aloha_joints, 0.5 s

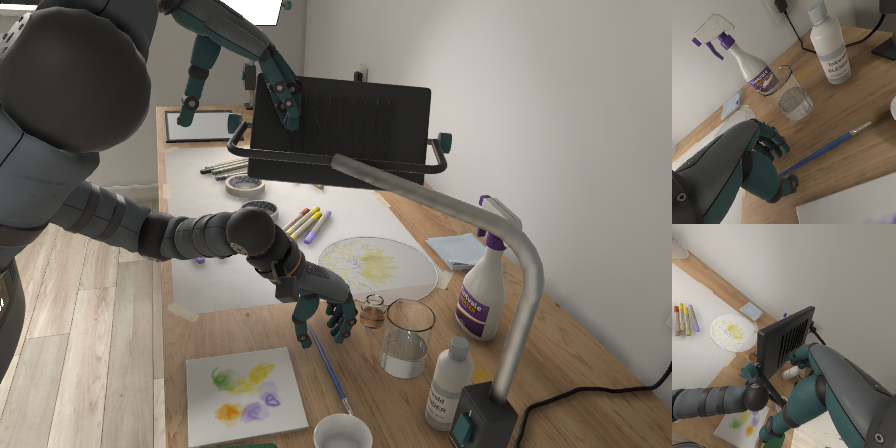R joints 136 5 -79 80 -83 103 -103, 377 64 1108, 0 0 -100, 100 0 0, 96, tips 15 -12 123, 21 106 124, 4 106 125, -13 107 122, -28 104 102. L joints 49 16 -50 103 17 -100 55, 499 42 768, 2 0 -100, -100 -7 -2, 35, tips 15 -21 124, 21 -71 125, 4 -70 125, -13 -71 122, -28 -73 110. Torso joints 572. Camera 298 -516 1292, 30 82 -48, 95 -30 8
[0.856, 0.283, -0.871, 1.806, 0.302, -1.739, 0.960, 0.36, 0.015, -0.021, 0.124, 0.021, -0.071, 0.125, 0.004, -0.070, 0.125, -0.013, -0.071, 0.122, -0.028, -0.073, 0.110, 2.375, 0.082, -1.373, 1.395, -1.450, 1.804, -1.799, 1.00, 0.015, -0.012, 0.123, 0.021, 0.106, 0.124, 0.004, 0.106, 0.125, -0.013, 0.107, 0.122, -0.028, 0.104, 0.102, 0.572]

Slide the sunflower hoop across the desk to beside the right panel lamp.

[0.801, 0.537, -0.695, 1.838, 0.456, -1.604, 0.788, 0.33, 0.015, -0.024, 0.124, 0.021, -0.070, 0.126, 0.004, -0.070, 0.126, -0.013, -0.071, 0.122, -0.028, -0.073, 0.110, 2.375, 0.082, -1.373, 1.395, -1.450, 1.804, -1.799, 1.00, 0.015, -0.012, 0.123, 0.021, 0.106, 0.124, 0.004, 0.106, 0.125, -0.013, 0.107, 0.122, -0.028, 0.104, 0.102, 0.572]
